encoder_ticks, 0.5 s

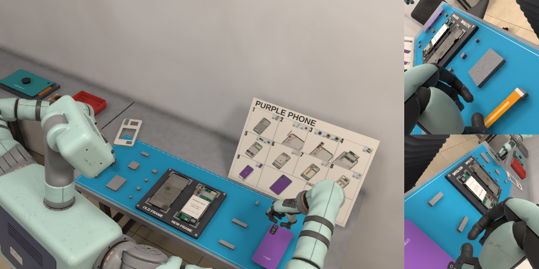R joints 59 75 -28 79 158 -120 -35, 508 -359 120, 0 0 -100, -13 99 0, 1, tips 15 29 91, 15 50 92, 6 36 62. L joints 31 91 -27 123 130 -62 -33, 394 266 31, 0 -1 -100, -16 99 -1, 9, tips 14 -24 90, 15 -55 91, 5 -36 62. Torso joints 171. Base. Camera -192 -598 1053, 60 46 -66, 63 -77 4
2721,2898,1725,2951,3850,681,1645,1,15,29,91,15,50,92,6,36,62,2398,3082,1738,3452,3523,1342,1674,9,14,-24,90,15,-55,91,5,-36,62,171,0,0,2048

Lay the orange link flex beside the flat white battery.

2721,2898,1725,2951,3850,681,1646,1,14,29,91,15,50,92,6,37,62,2380,3080,1737,3442,3519,1347,1652,10,14,-24,90,15,-55,91,5,-36,63,171,0,0,2048
